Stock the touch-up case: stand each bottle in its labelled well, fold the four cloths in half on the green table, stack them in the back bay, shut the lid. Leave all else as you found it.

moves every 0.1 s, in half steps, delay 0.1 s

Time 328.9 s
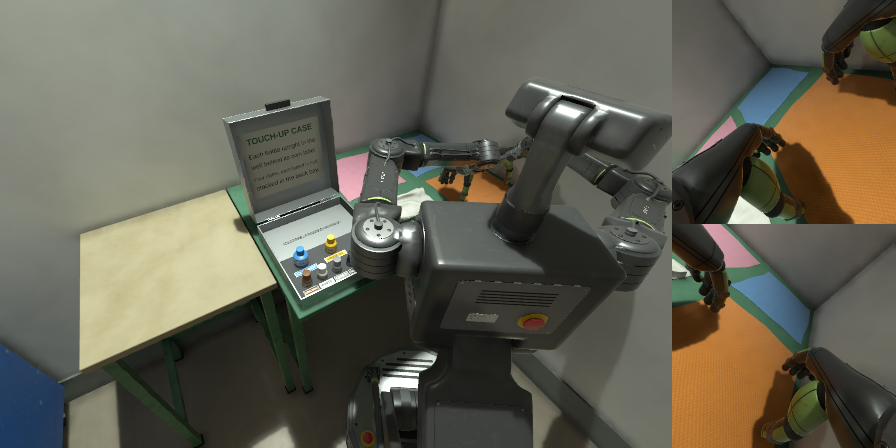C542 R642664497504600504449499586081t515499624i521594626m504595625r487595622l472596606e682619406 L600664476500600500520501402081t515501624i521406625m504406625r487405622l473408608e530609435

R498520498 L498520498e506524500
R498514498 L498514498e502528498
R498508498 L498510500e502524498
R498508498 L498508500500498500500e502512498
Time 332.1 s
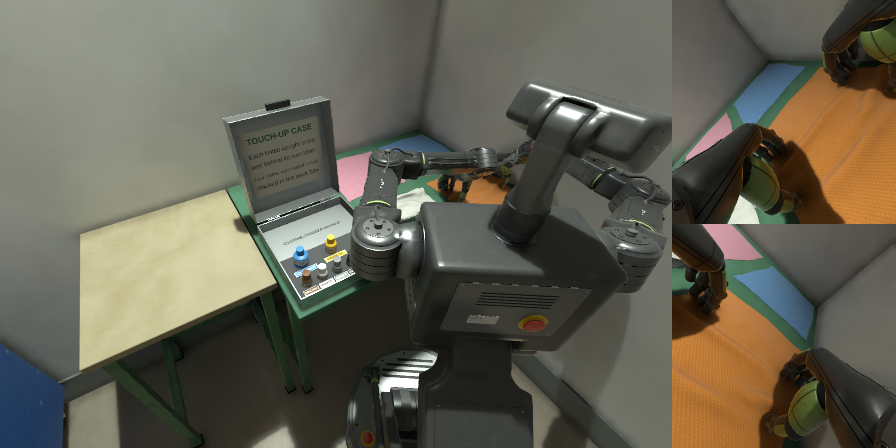C542 R642669497504600503449499586055t514510624i521578625m504582624r488579622l472581609e682621406 L601669476500600501520501402060t514491625i521418626m504415625r487419622l472418609e531616435

Rt501513499i500497500m500497500r500496500l500497500 Lt502487499i500504500m500504500r500502500l500502500
Rt501502500i500501500m500501500r500499500l500499500 Lt502488499i500506499m500506499r500504500l500503500
Rt501507500i500498500m500500501r500497500l500497500 Li500506499l500504500
Rt501512500i500496500m500498500r500497500 Lt501488499i500506499m500506500r500504500
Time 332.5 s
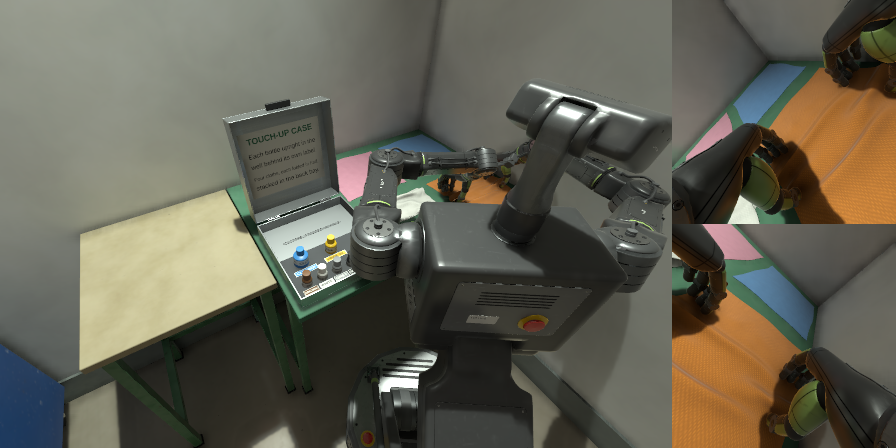C542 R642669497504600503449499586052t514511624i521576625m504579625r488576622l472578609e682621406 L601669476500600501520501402051t514486624i521421625m504419625r487422622l472420609e530616435

Rt502515499i500494500 Lt501488499i500505500m500504500r500503500l500503500
Rt501511500i500498500l500499500 Lt501488499r500503500l500503500
Rt502515499i500497500m500497500r500498500l500498500 Lt501488499i500504500m500504500r500503500l500503500
Rt501504500i500506500m500500501r500505500l500504500 Lt501490499r500503500l500503500
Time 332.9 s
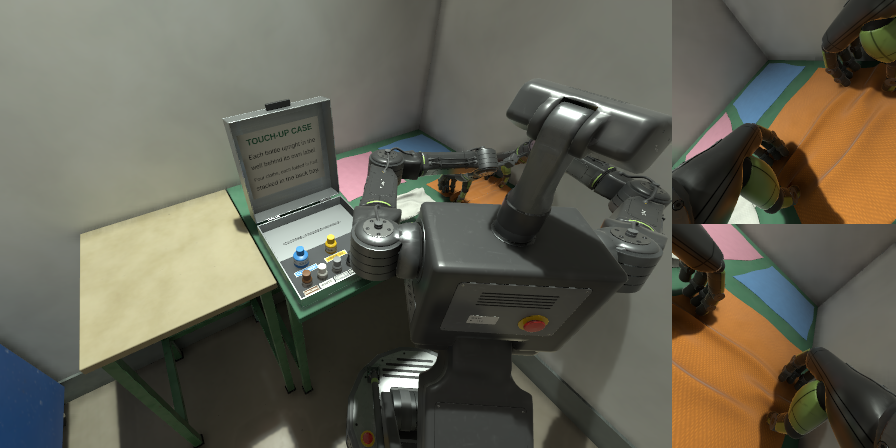C542 R642669497504600503449499586046t514514624i521572625m504577625r488573622l472575609e682621406 L601669476500600500520500402043t514483624i521426625m504423625r487426622l472424609e531616435

Lt501493499r500503500l500503500
Rt501504500 Lt501494500i500501500r500503500l500503500
Rt502505500 Lt501495500
Rt502507500 Lt501496500
